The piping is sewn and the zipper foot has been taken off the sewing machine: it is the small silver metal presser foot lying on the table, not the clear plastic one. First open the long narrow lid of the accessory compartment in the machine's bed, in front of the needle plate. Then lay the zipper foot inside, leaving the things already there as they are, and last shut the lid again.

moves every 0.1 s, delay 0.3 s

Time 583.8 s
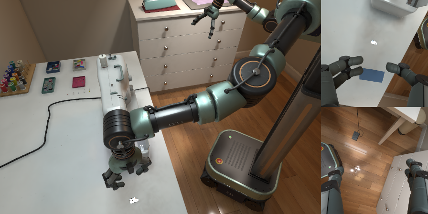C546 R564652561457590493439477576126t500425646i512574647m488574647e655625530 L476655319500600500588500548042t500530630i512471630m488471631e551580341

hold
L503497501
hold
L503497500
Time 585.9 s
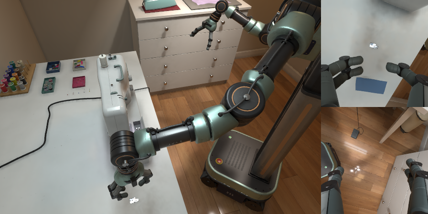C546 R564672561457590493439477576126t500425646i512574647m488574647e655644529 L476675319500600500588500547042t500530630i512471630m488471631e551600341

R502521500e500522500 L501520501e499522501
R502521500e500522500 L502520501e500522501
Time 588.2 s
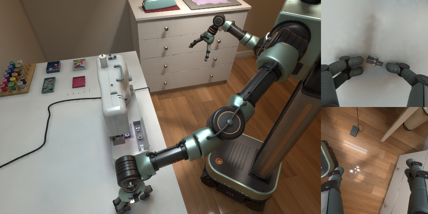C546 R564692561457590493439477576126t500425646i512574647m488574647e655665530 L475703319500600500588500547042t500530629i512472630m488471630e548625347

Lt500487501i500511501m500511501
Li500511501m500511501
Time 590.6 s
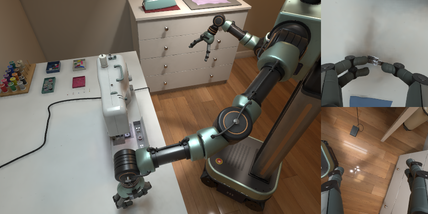C546 R564692561457590493439477576126t500425646i512574647m488574647e655665530 L475694319500600500588500547023t500521629i512480631m488483629e551621341

R502471500e499476502 L502471501e500475498
R501473500e499477501 L502472501e501476499
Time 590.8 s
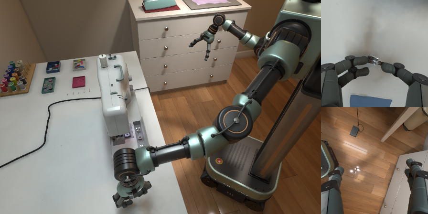C546 R564690561457590493439477576126t500425646i512574647m488574647e655663530 L475693319500600500588500547023t500521629i512480631m488483629e550619342

R501478500e499478500 L502476500e499479501
R501478501e499478500 L501476500e499478501
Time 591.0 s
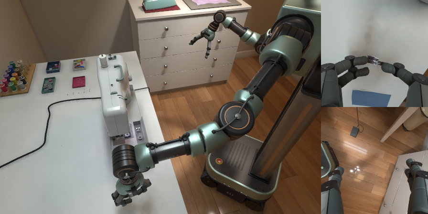C546 R564685561457590493439477576126t500425646i512574647m488574647e655659530 L475688319500600500588500547023t500521629i512480631m488483629e550614341

R501479500e500478500 L501477501e499479501
R501478500e499479500 L502477501e499479501
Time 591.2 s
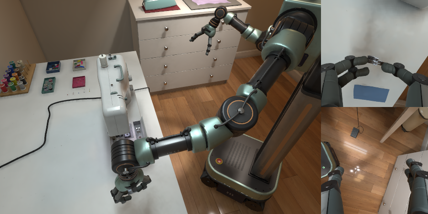C546 R564679561457590493439477576126t500425646i512574647m488574647e655654530 L476682319500600500588500547023t500521629i512480631m488483629e551609341

R502478500e499479500 L502477500e499479501
R501478501e499478500 L502477500e499479501
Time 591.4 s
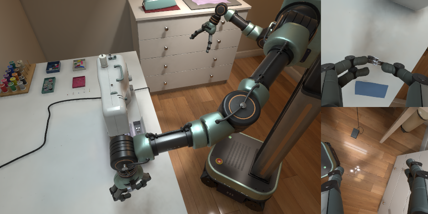C546 R564674561457590493439477576126t500425646i512574647m488574647e655649530 L475677319500600500588500547023t500521629i512480631m488483629e551604341

R501480501e500478499 L502479500e499480502
R501485500e500480498 L502484501e498484504
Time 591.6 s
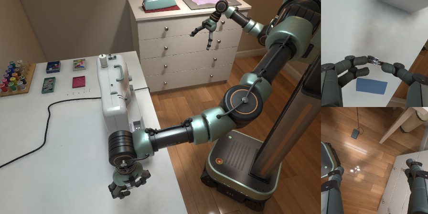C546 R564670561457590493439477576126t500425646i512574647m488574647e655645530 L475673319500600500588500547023t500521629i512480631m488483629e551600341

hold
hold
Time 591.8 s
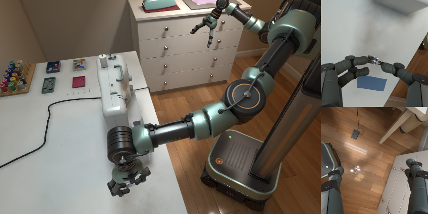C546 R564665561457590493439477576126t500425646i512574647m488574647e655640530 L475668319500600500588500547023t500521629i512480631m488483629e551595341

R501499500
L501497500
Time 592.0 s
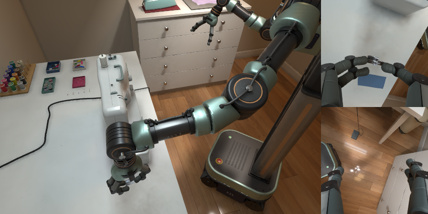C546 R564662561457590493439477576126t500425646i512574647m488574647e655636530 L475665319500600500588500547023t500521629i512480631m488483629e550591341

hold
L502498501500501500500
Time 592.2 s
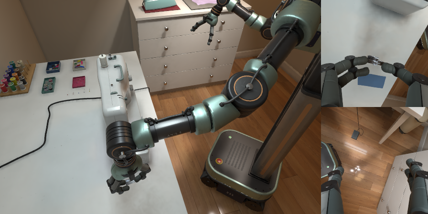C546 R564662561457590493439477576126t500425646i512574647m488574647e655635530 L476665319500600500588500547023t500521629i512480631m488483629e550591342

L504498504499506499500
L505498508498512498500
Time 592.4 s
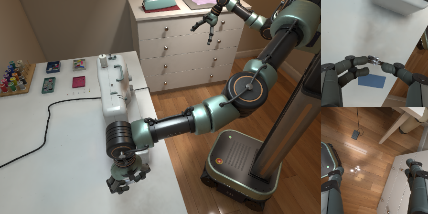C546 R564662561457590493439477576126t500425646i512574647m488574647e655635530 L475665319500600500588500547023t500521629i512480631m488483629e550591342

L507497510497516497500
L508497511496518496500
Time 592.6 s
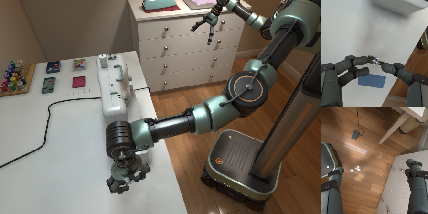C546 R564662561457590493439477576126t500425646i512574647m488574647e655635530 L475665319500600500588500547023t500521629i512480631m488483629e550591342

L508497513496520496500
L509498514496521496500
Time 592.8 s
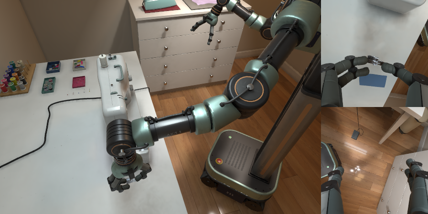C546 R564662561457590493439477576126t500425646i512574647m488574647e655635530 L476665320502600499592499540023t500521629i512480631m488483629e551591341

L510497514496522496500
L510497515496523495500
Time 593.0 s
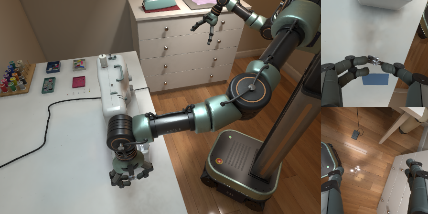C546 R564662561457590493439477576126t500425646i512574647m488574647e655635530 L478664323504600495596497527023t500521629i512480631m488483629e552591340

L510497516496525495500
L510498518497526495500
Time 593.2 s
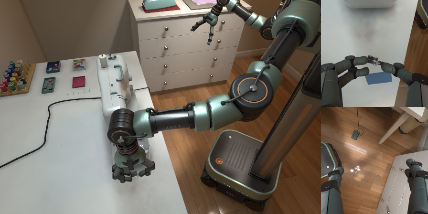C546 R564662561457590493439477576126t500425646i512574647m488574647e655635530 L479664325506599492599495512023t500521629i512480631m488483629e554591339

L511497519496527495500
L511497520496528496500
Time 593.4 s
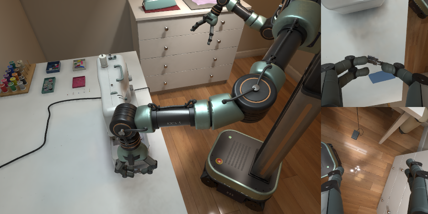C546 R564662561457590493439477576126t500425646i512574647m488574647e655635530 L481664328507599487600492496023t500521629i512480631m488483629e555590338

L511497521496529496500
L511497522497529496500t500497500i500506497m500501500
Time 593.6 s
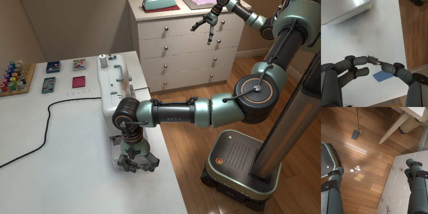C546 R564662561457590493439477576126t500425646i512574647m488574647e655635530 L483664332508598483597488478023t500521629i512480631m488483629e556590337

L510498524497529496500
L509498525497530497500
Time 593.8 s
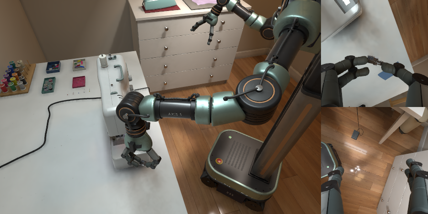C546 R564662561457590493439477576126t500425646i512574647m488574647e655635530 L485664336507597478590484460023t500521629i512480631m488483629e557589335

L507498527499528499500
L503498527500524501500
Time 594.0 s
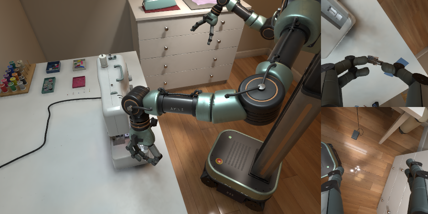C546 R564662561457590493439477576126t500425646i512574647m488574647e655635530 L487663340505597475579480442023t500522629i512480631m488483629e558588334

L500499527501520503500
L498500526503517504500
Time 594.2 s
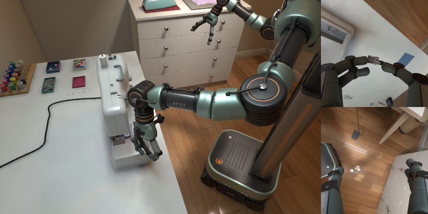C546 R564662561457590493439477576126t500425646i512574647m488574647e655635530 L488663345502596471564477427023t500522630i512480630m488484629e559587333

L495501524505513505500
L494502523505510506500
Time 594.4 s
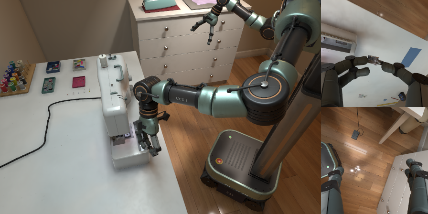C546 R564662561457590493439477576126t500425646i512574647m488574647e655635530 L488663351496596471550477416023t500522630i512480630m488484629e559586333

L493503522506507507500
L493504522507506507500
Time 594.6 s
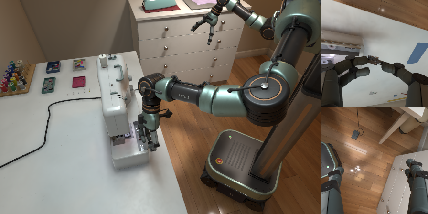C546 R564662561457590493439477576126t500425646i512574647m488574647e655635530 L488663357490596474539480410023t500522630i512480630m488484629e560586333

L492505521507506507500
L492506520507505507500
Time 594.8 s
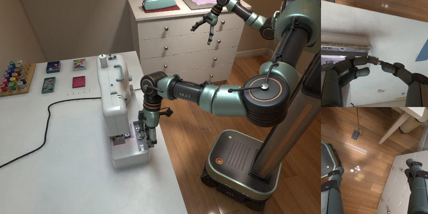C546 R564662561457590493439477576126t500425646i512574647m488574647e655635530 L486664362484596478533484407023t500522630i512480630m488484629e560588333

L495508515505503506500
L498510511504502504500
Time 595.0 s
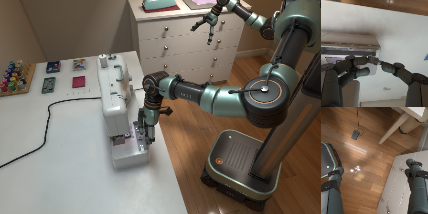C546 R564662561457590493439477576126t500425646i512574647m488574647e655635530 L484665366478596484529490405023t500522630i512480630m488484629e561589333

L498512505
L496514500
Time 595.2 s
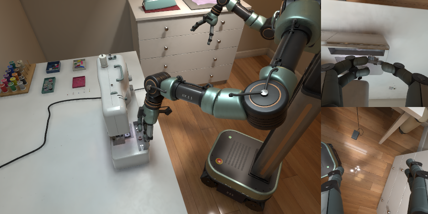C546 R564662561457590493439477576126t500425646i512574647m488574647e655635530 L482667371473596489526496403023t500522630i512480630m488484629e562592334

L495516497
L495517497499500500500
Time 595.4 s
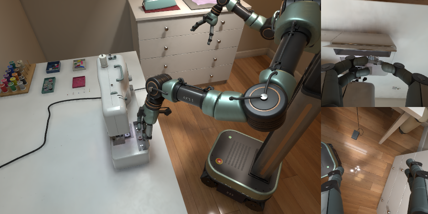C546 R564662561457590493439477576126t500425646i512574647m488574647e655635530 L481669373470595492524500403023t500522630i512480630m488484629e563595335

L496514497
L497512498
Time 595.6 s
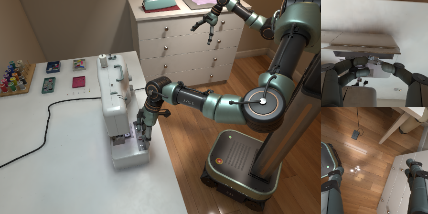C546 R564662561457590493439477576126t500425646i512574647m488574647e655635530 L480672373470595493524501403023t500522630i512480630m488484629e564600337

L498508499t500496498i500504499
L499508500
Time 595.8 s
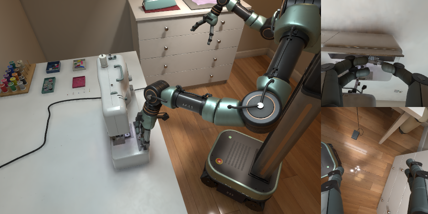C546 R564662561457590493439477576126t500425646i512574647m488574647e655635530 L479676373470595493524500403023t500522630i512480630m488484629e565604339

L499506500
L499504500
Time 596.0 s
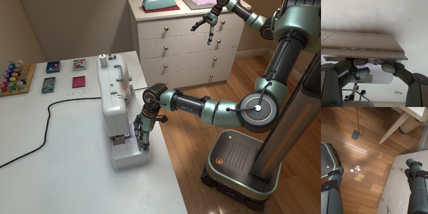C546 R564662561457590493439477576126t500425646i512574647m488574647e655635530 L478679372470595492524500403023t500522630i512480630m488484629e565607342

L500502500i500506497
L501500500
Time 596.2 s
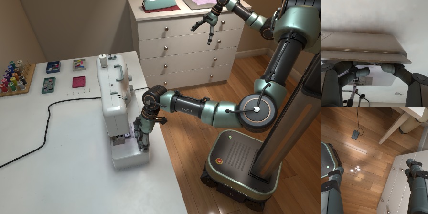C546 R564662561457590493439477576126t500425646i512574647m488574647e655635530 L477681372470595492524500403022t500521630i512480631m488484629e566609343

hold
hold
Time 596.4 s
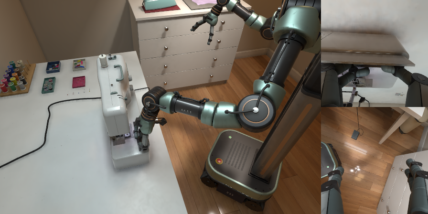C546 R564662561457590493439477576126t500425646i512574647m488574647e655635530 L477682372470595492524500403022t500521630i512480631m488484629e566611344

Lt500498499i500503499
Lt500499500i500501500
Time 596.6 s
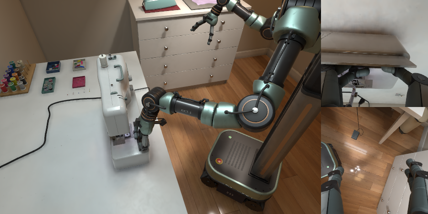C546 R564662561457590493439477576126t500425646i512574647m488574647e655635530 L477682372470595492524500403022t500521630i512480631m488484629e566611344

Lt500501500i500499500m500499500
Lt500503500i500497500m500497500
Lt500505500i500495500m500495500
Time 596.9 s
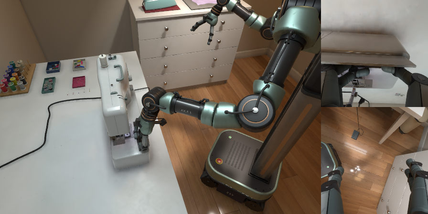C546 R564662561457590493439477576126t500425646i512574647m488574647e655635530 L477682372470595492524500403022t500521630i512480631m488484629e566611344

Lt500506500i500495500m500492501
Lt500504500m500493501
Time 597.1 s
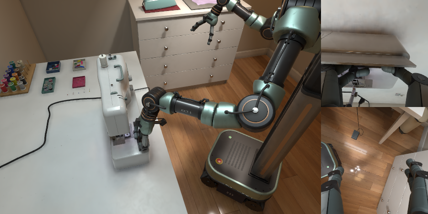C546 R564662561457590493439477576126t500425646i512574647m488574647e655635530 L477682372470595492524500403023t500521630i512480631m488484629e566611344

hold
Lm500496501
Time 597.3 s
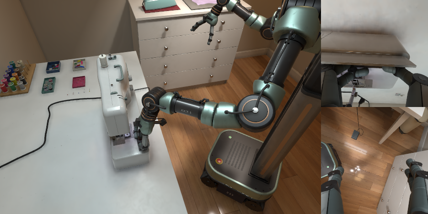C546 R564662561457590493439477576126t500425646i512574647m488574647e655635530 L477682372470595492524500403027t500524630i512477631m488482629e566611344

hold
L502497500m500497501
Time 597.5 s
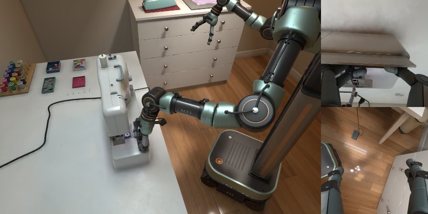C546 R564662561457590493439477576126t500425646i512574647m488574647e655635530 L477682372470595492524500403034t500527630i512475631m488477630e566611344

L502493500t500499500
L503490500m500499501
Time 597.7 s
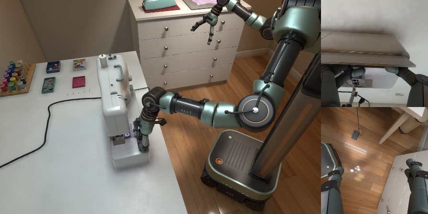C546 R564662561457590493439477576126t500425646i512574647m488574647e655635530 L477682372470595492524500403036t500528630i512474631m488475630e566611344

L504488500m500501500
L505486501499500502500
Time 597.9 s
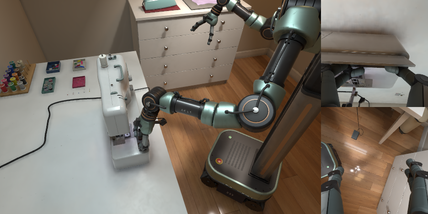C546 R564662561457590493439477576126t500425646i512574647m488574647e655635530 L477682372470595492524500403037t500528630i512474631m488473630e566611344

L506486501498500507500
L509486501497500512500
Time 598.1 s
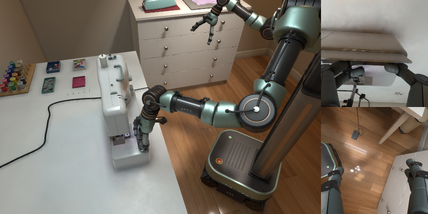C546 R564662561457590493439477576126t500425646i512574647m488574647e655635530 L477680372470595492524500403037t500527630i512474631m488473631e566609343

L511486502496500516500
L512487503496500517500
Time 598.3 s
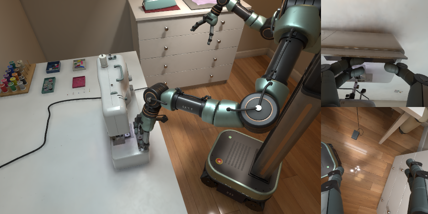C546 R564662561457590493439477576126t500425646i512574647m488574647e655635530 L478677372468594492524500403036t500527630i512474631m488474631e565607341

L513488504496500518500
L513492504496500517500
